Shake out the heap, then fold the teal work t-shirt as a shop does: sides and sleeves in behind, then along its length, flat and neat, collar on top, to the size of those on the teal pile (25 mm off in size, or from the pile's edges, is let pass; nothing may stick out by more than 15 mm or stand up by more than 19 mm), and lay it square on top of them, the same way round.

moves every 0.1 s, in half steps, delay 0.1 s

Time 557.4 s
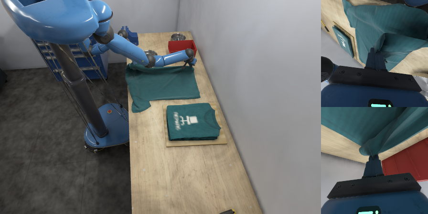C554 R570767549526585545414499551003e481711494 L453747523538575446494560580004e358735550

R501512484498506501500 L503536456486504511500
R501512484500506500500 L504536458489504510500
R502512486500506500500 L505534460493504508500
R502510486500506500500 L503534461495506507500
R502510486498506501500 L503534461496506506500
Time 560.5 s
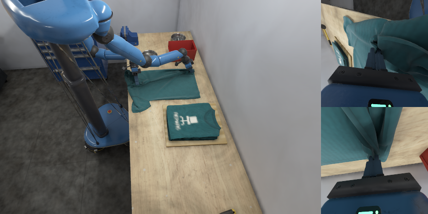C554 R572776539548588504492499600003e474714499 L456775496517571432492570571004e367734547

R499500498498534501500 L499504498
R499500498500528500500 L499504498
R499500498500520500500
L500502500
R500500500
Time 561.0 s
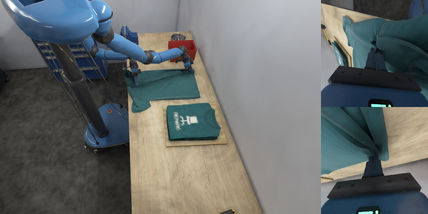C554 R572776539547588493514500599003e476711502 L456776496517571432492570571004e367734547

hold
hold
R500500500500500500535 L500498500500500500524
hold
L499500498
hold
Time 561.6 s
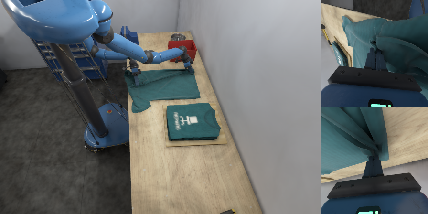C554 R572776539547588493514500599006e477710502 L457776496517571432492570571013e367734547

hold
hold
hold
hold
hold
R498484501501500502504 L499496498504498500503
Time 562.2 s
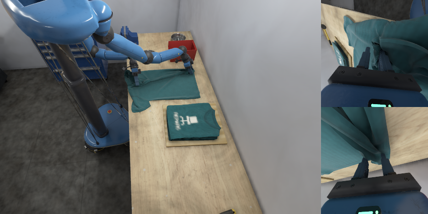C554 R572776539547588493514500599038e477710502 L457775496517571432492570571028e367734547

R498466501501500502512 L501484493511498499507
R496450502 L502472490515498499500
R494440501500500500521 L502460490517496498512
R490440498500498500500 L502456495518496496500
R488446495498496501508 L503456501517498494508
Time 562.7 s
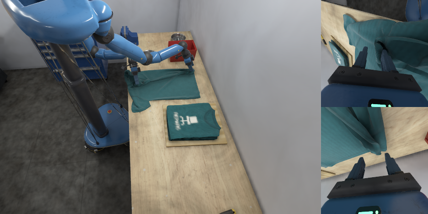C554 R571764539547588494514500599059e475712502 L457769494520578441490562578040e368734546

R485454483499488503500 L501456511516502492500
R482460467500482504509 L500454518514506489508
R479468457500482504500 L499456525514508487500
R484480468499488503500 L500470522511506490500
R493494486 L499488512
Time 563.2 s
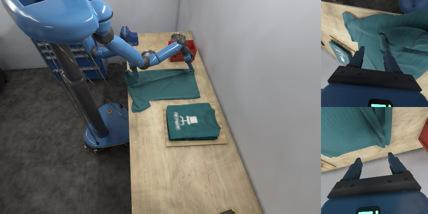C554 R566753531545589499501500600076e471717496 L457757498526584452499550586056e368734545

hold
L500500500
hold
hold
R499498498 L498496514504502498503
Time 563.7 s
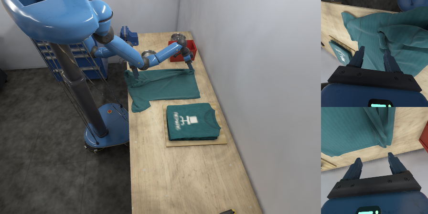C554 R566753531544590499500501600076e470718495 L457756499526584452500549587056e368734545

R498498496501498502505 L497490535505504496510
R500498496 L498486555507506492500
R499498494500498500508 L497484566508510489517
R498498492500496500500 L497482571508510489500
R496496491501496502505 L498480570511510490511
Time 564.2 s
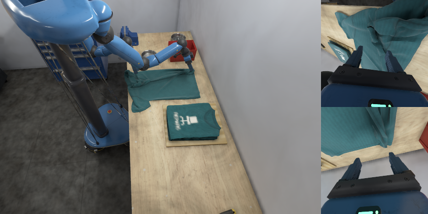C554 R566753529544590501498500600084e470718494 L456752514530585456509544590073e366734548

R495494489501496502500 L500480564515514490500
R494494487500494500500 L503480561517516489500
R490494485500494500500 L503478561519518489500
R486490485501494502500 L503478561522520489505
R480488483501492502500 L503478561522520489500
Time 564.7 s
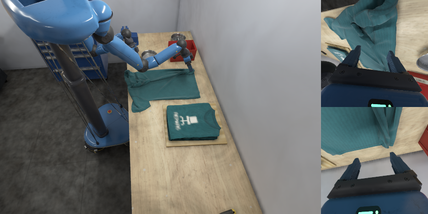C554 R564751526543590503493500600086e469720492 L457747530532588464526529592082e367734550

R477486480499492503503 L504476558522520489500
R473484477499494503500 L506476557522520489500
R471482476501494502504 L507476556522520489504
R465480475500492500500 L507474556522520489500
R462478472498492501505 L508474554522520489500
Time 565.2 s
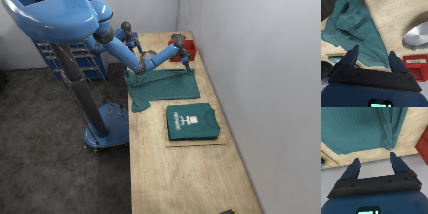C554 R555746520541591506485500599090e463724487 L458740548536590476547504588086e373733553

R459476471499494503500 L509474551522520489500
R456474470499494503500 L511472550522520489505
R453474467499492503500 L511472550522520489500
R451470464499492503500 L512472548522518489500
R447468464499494503500 L516470546522518489500
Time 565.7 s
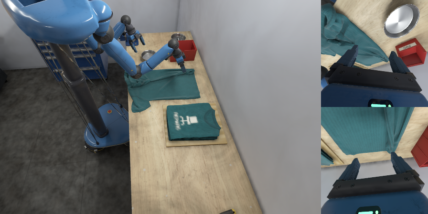C554 R544740512539592509479500598091e458728484 L461733560541590486561484577091e377731555

R447470464499494503503 L516470541520520490503
R456474468501494502500 L511474532516516492500
R467482478 L509482522513510494500
R483490488 L505490511507506496500
R496498495498500501500 L502496504
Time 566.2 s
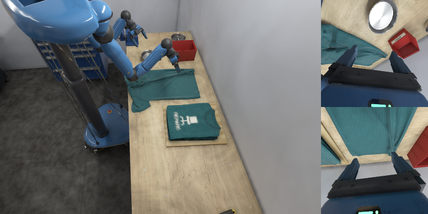C554 R533733504538592511475499597094e452730479 L464726569546589494570468564094e381730558

hold
hold
hold
hold
R498494501 L500496500
R498482501e500484500 L500484500e497484499
